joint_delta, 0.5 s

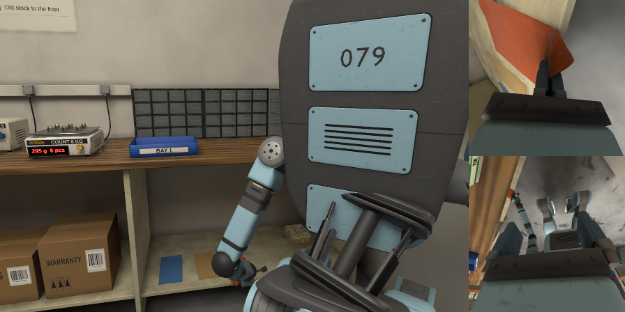R joints 131 1 -96 73 -49 97 -108, 502 96 1095, 0 0 -100, 0 -100 0, 94. L joints -28 14 10 79 -29 -25 -20, 266 558 184, 48 46 -74, -53 -52 -67, 3. Torso joints 12. Camera -863 -145 1162, 81 54 -23, 56 -83 0

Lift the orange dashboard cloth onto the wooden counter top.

L483535473538566457482497
